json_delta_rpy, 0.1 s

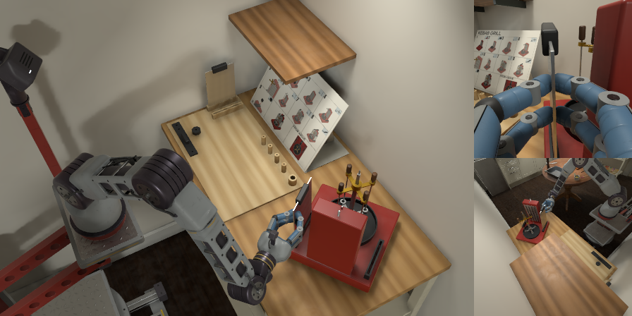R 783 -363 219, 87 50 -2, 50 -87 0, 0, tips 18 -6 145, 18 6 146, -18 7 146, -18 -5 145. Base. Camera 336 -1010 1421, 26 59 -77, 89 -45 -5

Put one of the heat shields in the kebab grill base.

{"arm": {"position": {"x": 2.8, "y": 0.8, "z": 0.0}, "rotation": {"roll": -0.8, "pitch": 0.8, "yaw": 0.0}}}
